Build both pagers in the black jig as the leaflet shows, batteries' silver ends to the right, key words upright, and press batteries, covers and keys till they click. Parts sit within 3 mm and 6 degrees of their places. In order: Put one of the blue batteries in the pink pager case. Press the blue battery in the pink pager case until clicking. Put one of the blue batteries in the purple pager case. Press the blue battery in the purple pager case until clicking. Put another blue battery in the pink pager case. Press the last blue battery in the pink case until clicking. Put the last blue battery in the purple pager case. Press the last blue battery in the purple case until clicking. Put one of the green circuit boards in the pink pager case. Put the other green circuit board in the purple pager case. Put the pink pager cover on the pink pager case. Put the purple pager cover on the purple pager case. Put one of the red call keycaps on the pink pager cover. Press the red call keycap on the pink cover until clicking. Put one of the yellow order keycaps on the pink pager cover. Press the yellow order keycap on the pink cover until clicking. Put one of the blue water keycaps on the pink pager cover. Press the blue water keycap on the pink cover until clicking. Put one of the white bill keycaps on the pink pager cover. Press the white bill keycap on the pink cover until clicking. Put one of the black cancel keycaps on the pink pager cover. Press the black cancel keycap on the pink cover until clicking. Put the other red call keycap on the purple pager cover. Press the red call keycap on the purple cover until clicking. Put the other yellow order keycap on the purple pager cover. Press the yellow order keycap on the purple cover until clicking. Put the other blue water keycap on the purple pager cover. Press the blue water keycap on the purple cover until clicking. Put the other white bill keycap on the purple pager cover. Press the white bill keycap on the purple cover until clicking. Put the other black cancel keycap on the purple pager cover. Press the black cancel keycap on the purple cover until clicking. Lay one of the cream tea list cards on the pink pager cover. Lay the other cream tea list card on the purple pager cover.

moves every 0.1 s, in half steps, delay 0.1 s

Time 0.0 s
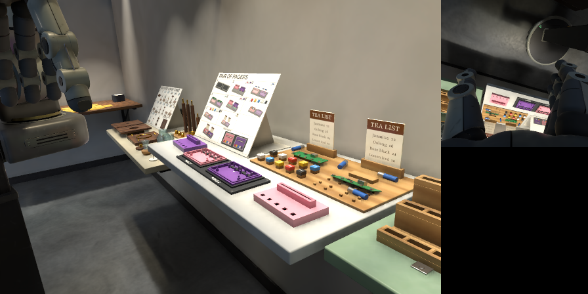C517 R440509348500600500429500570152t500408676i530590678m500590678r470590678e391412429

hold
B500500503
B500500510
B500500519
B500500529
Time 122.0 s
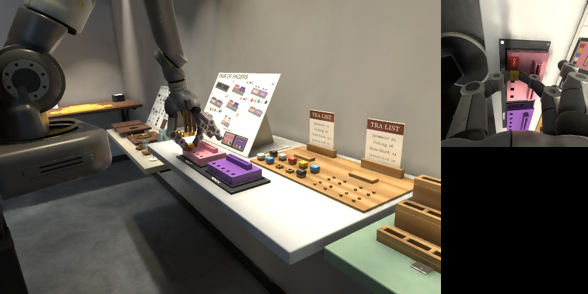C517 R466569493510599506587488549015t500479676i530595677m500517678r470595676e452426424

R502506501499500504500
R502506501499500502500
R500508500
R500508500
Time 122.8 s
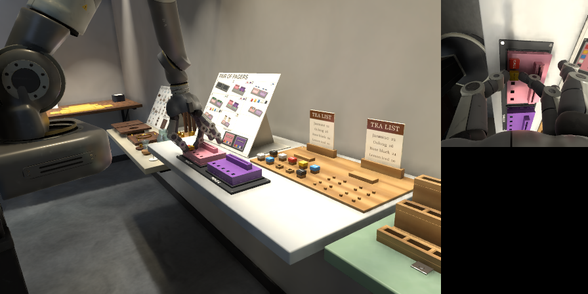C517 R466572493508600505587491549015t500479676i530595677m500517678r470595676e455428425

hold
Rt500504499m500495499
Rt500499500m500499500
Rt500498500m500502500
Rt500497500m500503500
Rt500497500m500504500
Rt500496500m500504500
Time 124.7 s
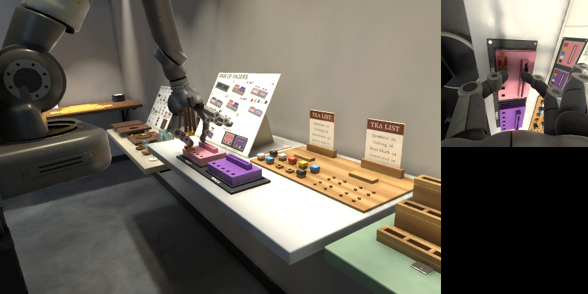C517 R471567496517598510585480548025t500476675i530618663m500524678r470624658e449425425

R504538501501500498500t500496502i500505496e510516520
R509536504t500493504i500504496
R512532505t500490506i500503497
Rt500488507i500503497
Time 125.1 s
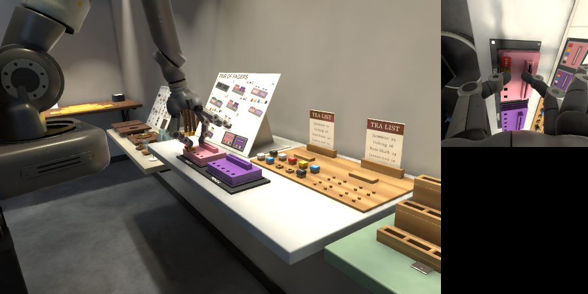C517 R470569495517598510585481549020t500481671i530622660m500524678r470625657e451426426

Rt500486507i500504496
R512516505t500484508
R512492505t500483508
R511462501t500483508i500503497
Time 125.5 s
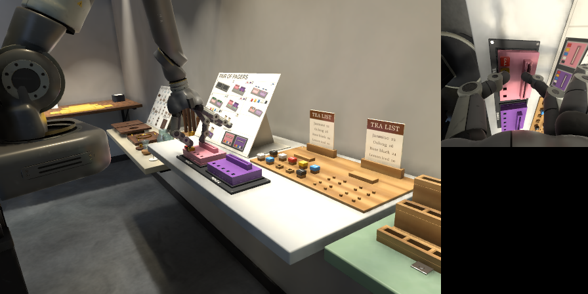C517 R471568496517598510585481548024t500477674i530621660m500524678r470625657e451426425

R507434494t500487505
R517422479t500501500
R538434458t500508497i500503497
R557454444t500509496
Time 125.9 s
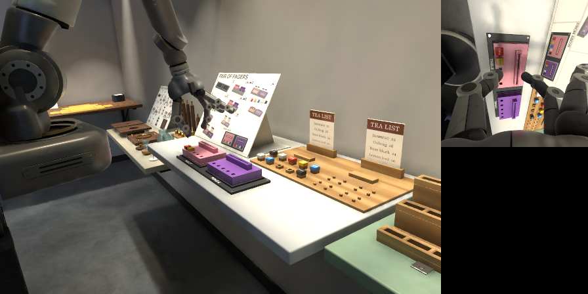C517 R474554493519598511585479548036t500465680i530621661m500524678r470625657e445420417

R570468439t500507497
R579482440499500502500i500503497e515498458
R587496446497500503500
R592510451497500503500i500503497
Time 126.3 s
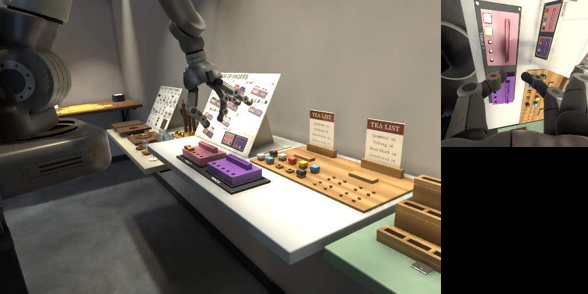C517 R490548480517598510585480548028t500473676i530619662m500524678r470625657e442417406

R593520461497500505500i500503497
R592528465i500503497
R592536472497500503500i500503497
R587542477497500503500
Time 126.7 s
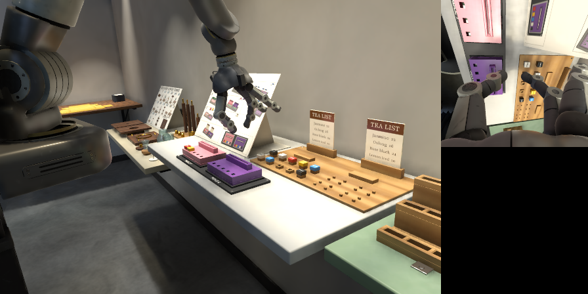C517 R510553471514599508586484549028t500473676i530617664m500524678r470625657e455422402

R580546481497500503500i500505496e569550495
R566550483499502502500
R549554488
R528554496500500500500i500505496
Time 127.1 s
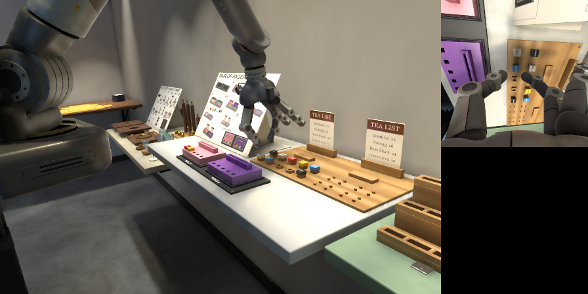C517 R526564467511599506586488549028t500473676i530620662m500524678r470625657e470433401

R510554499i500504496
R502548499
R498538501i500504496
R498524501i500503497
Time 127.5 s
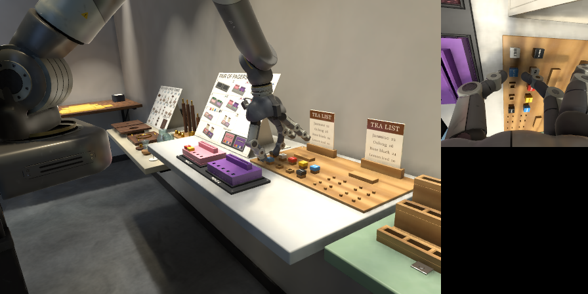C517 R529575467510599506586488549028t500473676i530621661m500524678r470625657e477440403

hold
R500502500
Ri500503497
hold
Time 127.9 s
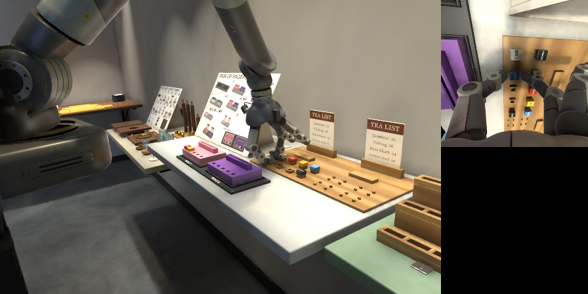C517 R529577467511599506586488549028t500473676i530620661m500524678r470625657e478441405

Ri500503497
Ri500503497
Rt500506500i500506495m500496500
hold
Rm500496500
Rt500505500m500495500
